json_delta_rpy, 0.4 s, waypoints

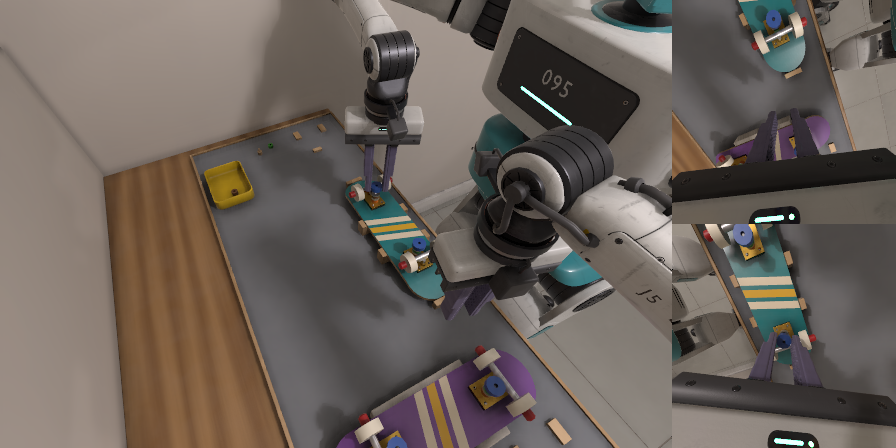R 332 -132 98, 0 0 -100, 93 -38 0, 24. L 344 172 143, 0 -1 -100, -99 15 0, 23. Base. Camera 564 297 588, -19 -58 -79, -94 34 -2

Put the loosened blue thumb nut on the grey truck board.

{"right": {"position": {"x": -0.2, "y": -0.2, "z": 4.3}, "rotation": {"roll": -0.1, "pitch": -0.4, "yaw": 3.0}, "grip": 0.00}, "left": {"position": {"x": -0.3, "y": 0.2, "z": -0.1}}}
